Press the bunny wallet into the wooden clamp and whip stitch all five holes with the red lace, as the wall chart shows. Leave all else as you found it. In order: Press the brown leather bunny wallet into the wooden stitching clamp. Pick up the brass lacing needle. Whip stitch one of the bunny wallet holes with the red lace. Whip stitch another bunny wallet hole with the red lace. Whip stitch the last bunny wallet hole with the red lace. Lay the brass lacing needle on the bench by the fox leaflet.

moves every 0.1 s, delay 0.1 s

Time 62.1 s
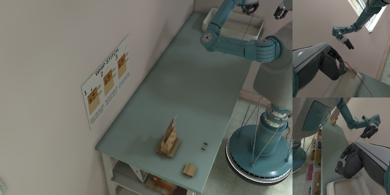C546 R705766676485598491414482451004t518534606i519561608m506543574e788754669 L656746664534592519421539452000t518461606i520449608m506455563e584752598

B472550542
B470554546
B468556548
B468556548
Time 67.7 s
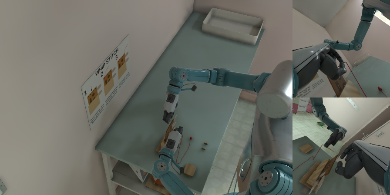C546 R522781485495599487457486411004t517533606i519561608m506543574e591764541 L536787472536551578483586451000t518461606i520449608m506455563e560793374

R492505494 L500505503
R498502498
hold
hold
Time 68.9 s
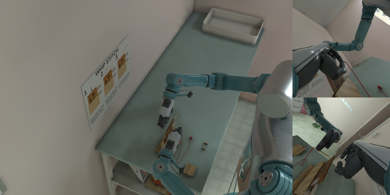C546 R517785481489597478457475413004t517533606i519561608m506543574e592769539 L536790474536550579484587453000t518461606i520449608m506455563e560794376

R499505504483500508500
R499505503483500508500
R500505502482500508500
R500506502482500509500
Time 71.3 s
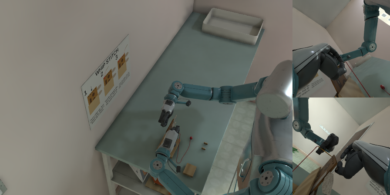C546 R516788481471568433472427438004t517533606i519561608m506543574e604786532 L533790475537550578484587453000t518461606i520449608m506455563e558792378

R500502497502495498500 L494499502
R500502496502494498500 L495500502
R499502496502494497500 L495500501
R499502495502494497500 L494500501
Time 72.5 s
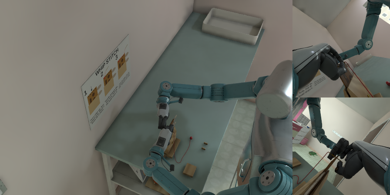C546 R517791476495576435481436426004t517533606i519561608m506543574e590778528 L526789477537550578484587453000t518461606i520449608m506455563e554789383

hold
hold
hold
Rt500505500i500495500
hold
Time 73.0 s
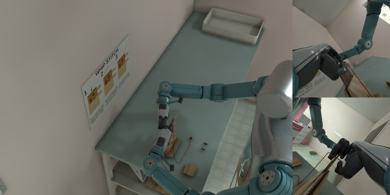C546 R517791476496576436481436425004t517533606i519561608m506543574e590778528 L526789477537550578484587453000t518461606i520449608m506455563e554789383

Ri500495500
Ri500495500
Ri501495500
Rt500501500
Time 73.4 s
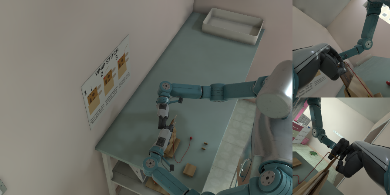C546 R517791476496576436481436425000t518538606i519554608m506543574e590778528 L526789477537550578484587453000t518461606i520449608m506455563e554789383

Rt500502500
Rt500500499i500499499
Rt500503498i500497498m500500498
Rt501504497i501495497m500500497
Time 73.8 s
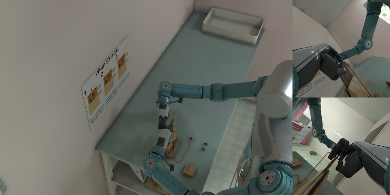C546 R517791476496576436481436425000t517538606i519552608m506543574e590778528 L526789477537550578484587453000t518461606i520449608m506455563e554789383

Rm500500497
Rt501503499m500500497
Rt500504498m500500497
Ri500496498m500500497
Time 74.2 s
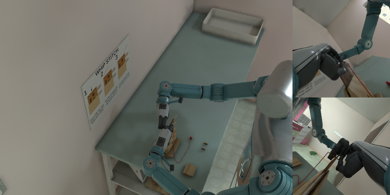C546 R517791476496576436481436425000t518539606i520551607m506543570e590778528 L526790477537550578484587453000t518461606i519449608m506455563e554789383

Rt500505498i500495498m500500497 Lt502494497i501505497
hold
Rt501505498i501495497m500500497
R500501500 Lt500495497i500504497
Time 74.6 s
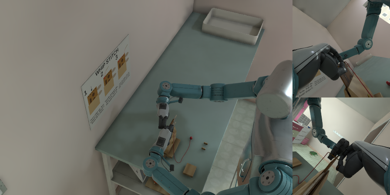C546 R517791476496576436481436425000t517539606i519551608m507544567e590778528 L526789477537550579484587453000t518461606i520449608m506455563e554789383

Lt500498499i500501499
Rm500501498 Lt500501500i500499500
R500501500501500500500 Lt500502500
Lt500503500i500498501
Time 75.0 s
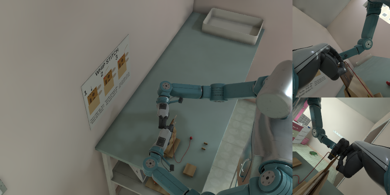C546 R517791476496576436481436425000t518539606i519551608m507544564e590778528 L526789477537550578484587453000t518462606i520449608m506455563e554789383

R500501500502500499500 Lt500503500i500497501
Lt500506500i499492500m500500502
R499500500501500500500 Lt499510500i498486499m500501506
R497500500501500500500 L500499499t499512500i498485499
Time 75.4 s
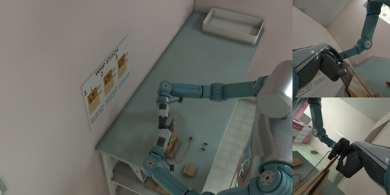C546 R517791476496578437481438424000t518539606i519551608m507545563e589777528 L526789477537550578484587453002t518467606i519443608m506456564e554789383

R490500502 L498497495t499508500i498490499m500500506
R482500505 L496495491t500503500i499496500m500500506
R478497507500500502500 L496494490499500501500
R479493507501500505500 L499493490497501502500t500499500m500500503
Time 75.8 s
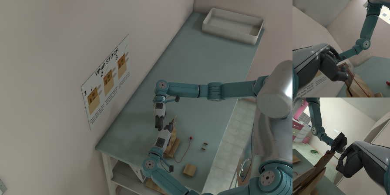C546 R512791478496578438481438424000t518539606i519551608m507545563e586774526 L525788475537550578484587453017t517476606i517431608m506456572e554788382

R484486509501502510500 L504493490493503503500
R490480511502503515500e503495511 L508494490489505504500
R494476512502503518500 L510494491486506505500m500500501
R495474512502503519500 L511494492486506505500
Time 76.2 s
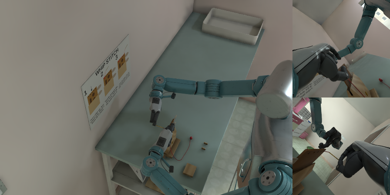C546 R505785482482578440489438422000t518539606i519551608m507545563e582769526 L527786470538561570477579444017t517475606i517431608m506456574e551786377

R496471512502503519500 L511495492487506505500e487485489
R497467512501503518500 L510496493488505505500
R499461513501503518500 L508497495490504504500
R501456515501503519500 L507498497493503502500
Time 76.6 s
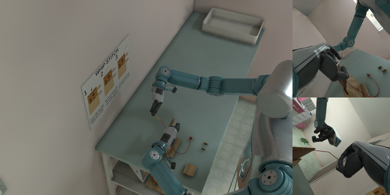C546 R503771487459572443502439421000t518539606i519551608m507545563e586769531 L531784467537575555467566432016t517475606i517431608m506456574e546781373

R503452515501503519500 L506498498494503502500
R503451515502503519500 L506498499494503503500
R503452515502503519500e503490513 L506499499493503503500
R502453515501503519500e502489511 L506499498494503502500
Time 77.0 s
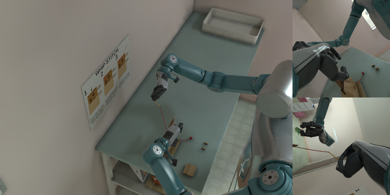C546 R503751494439559448515444419000t518539606i519551608m507545563e588767536 L534784466536581546461558428016t517475606i517431608m506456574e544778372

R502452515501503518500 L506499498494503502500
R503451514501503518500 L505499499495502502500
R505451514501503517500 L503499499497501501500
R506451515501503516500
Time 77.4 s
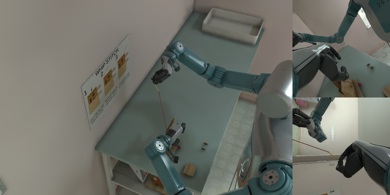C546 R504730500423542452525451417000t518539606i519551608m507545563e588762540 L536784465535586538457551425016t517475606i517431608m506456574e542775372

R506449515502503516500
R507449514502503516500
R507449514501502516500
R506451514501502515500e496477504
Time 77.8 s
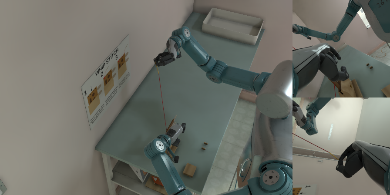C546 R506708506413524456532460414000t518539606i519551608m507545563e586755542 L536784464535586538457551425016t517475606i517431608m506456574e542775372

R505460511501502513500
R504470508501502509500
R502484504500501505500
hold
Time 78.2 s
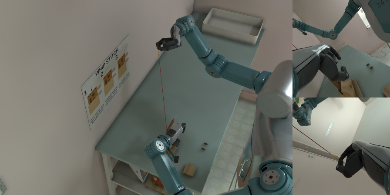C546 R508692511409511459536467413000t518539606i519551608m507545563e585746543 L536784464535586538457551425016t517475606i517431608m506456574e542775372

R500500500
hold
hold
R500498501
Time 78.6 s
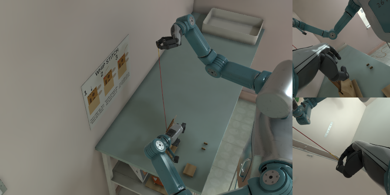C546 R508692511409510459536467413000t518539606i519551608m507545563e585746543 L536784464535586538457551425016t517475606i517431608m506456574e542775372

R499496502
R499495502
R499495502
hold
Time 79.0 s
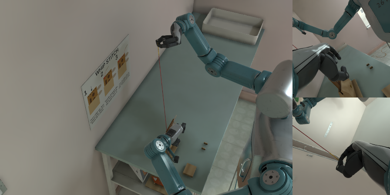C546 R508690512409510459536467413000t518539606i519551608m507545563e584745543 L536784464535586538457551425016t517475606i517431608m506456574e542775372

hold
hold
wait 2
R506500495499500498500
R514500488498499496500
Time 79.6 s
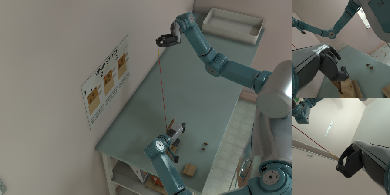C546 R508689512409510459536467413000t518539606i519551608m507545563e584744543 L536784464535586538457551425016t517475606i517431608m506456574e542775372

R525500479497498494500
R533500472496497492500
R538502467496497490500
R540504465496497489500e515509511
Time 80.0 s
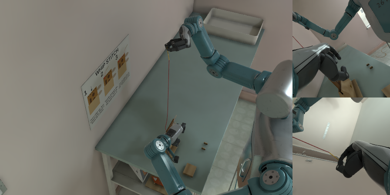C546 R519690502412517456535460415000t518539606i519551608m507545563e587748545 L536784464535586538457551425016t517475606i517431608m506456574e542775372

R540509464495496488500
R538512464494496487500
R535517465494496486500
R531523469494496486500
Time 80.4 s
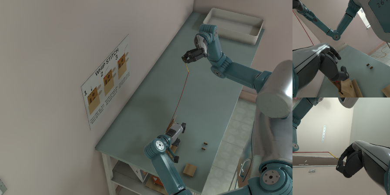C546 R535694486418528451530448420000t518539606i519551608m507545563e593752549 L536784464535586538457551425016t517475606i517431608m506456574e542775372

R522532477494496486500
R512540486494496486500
R504548494494495486500
R499553498494495486500
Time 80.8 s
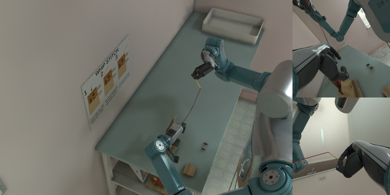C546 R544709477427539444522435427000t518539606i519551608m507545563e600761550 L536784464535586538457551425016t517475606i517431608m506456574e542775372

R498555500494496486500e526534494
R497555500494496486500e527531493
R497555500494496486500
R496555500495497486500
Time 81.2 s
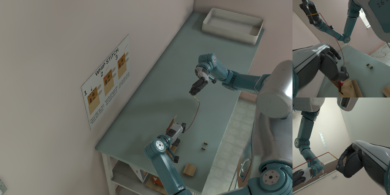C546 R543732477440547435512425435000t518539606i519551608m507545563e610775547 L536784464535586538457551425016t517475606i517431608m506456574e542775372

R495555501495497486500
R493555503495496486500
R491555504495496487500
R490555504495497487500
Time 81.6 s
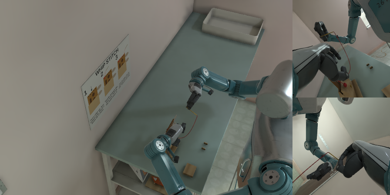C546 R542755478453552429500419442000t518539606i519551608m507545563e619786541 L536784464535586538457551425016t517475606i517431608m506456574e542775372

R490555503495497487500 L501500501
R489553501495497487500 L502500503
R486549495495497487500e494508486 L504500507
R484543490496497489500e488506486 L505500511
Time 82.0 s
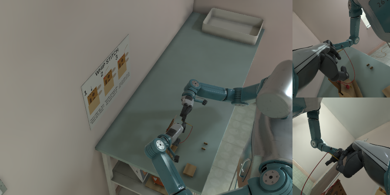C546 R538778478466553422487415448000t518539606i519551608m507545563e622792534 L537784465535586538457551425016t517475606i517431608m506456574e542775373

R485531489498498492500 L505500511
R489520491499499495500 L504500508
R494509494500500497500t500505497i501496498 L502500505
L501500502
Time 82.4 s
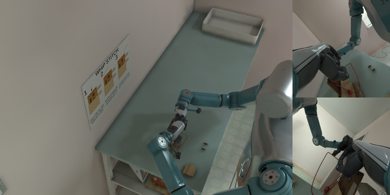C546 R533790474474552419480415451000t518539606i519551608m507545563e617795529 L539784469535586538457551425016t517475606i517431608m506456574e542775376

R500500500
hold
R500500500
hold
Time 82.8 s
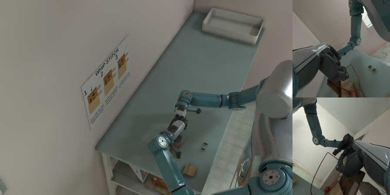C546 R532790474474553419479415451000t518539606i520551608m507545563e616795528 L539784469535586538457551425016t517475606i517431608m506456574e542775376

hold
hold
hold
hold
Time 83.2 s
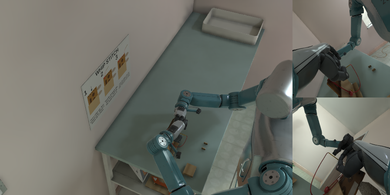C546 R532790474474553419479415451000t518539606i520551608m507545563e616795528 L539784469535586538457551425016t517475606i517431608m506456574e542775376

hold
hold
L500502500503500499500t501495500i501505500
L500503500507500497500
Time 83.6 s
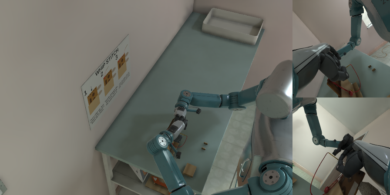C546 R532790474474553419479415451000t518539606i520551608m507545563e616795528 L539784469535585538457551425016t517475606i517431608m506456574e542775376

L500505499511500494500i500505500
L500507499514501493500t500498500i500505500
L500509499516501493500i500505500
L501509500516500492500t500499500i501505500
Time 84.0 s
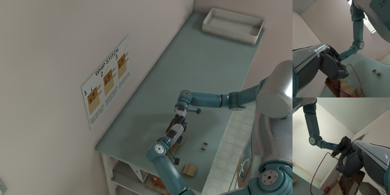C546 R532790474474553419479415451000t518539606i520551608m507545563e616795528 L539786470542575551461566436008t518470606i518438608m506456574e546781375

L503510502516500492500t500497500i501505500
L504511504515500493500t500496500i501505500
L505510506513500494500t500496500i500505500
L505509507509500495500t500496500i500505500
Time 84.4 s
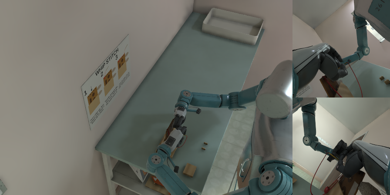C546 R532790474474553419479415451000t518539606i520551608m507545563e616795528 L540789471550556566470583452001t518467606i519444608m506456574e553788378

L504505504505500497500t500497500i500505500
Lt500497500
L500500500t500497500i500501500
Lt500497500
